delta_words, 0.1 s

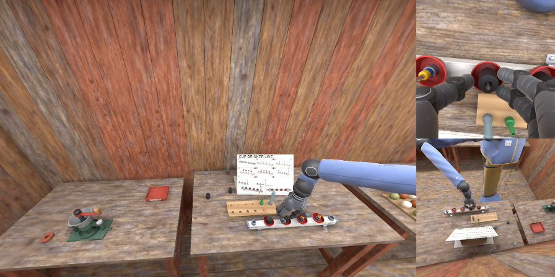R 450 785 469, -2 100 2, -100 -2 -9, 33, tips 0 -29 177, 15 27 178, -15 27 178. Base. Camera 885, 0 50 87, 100 1 0

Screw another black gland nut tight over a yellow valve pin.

R left 1 down 1 away 2 ccw 24t500499499i500501500m500500500 B500500500
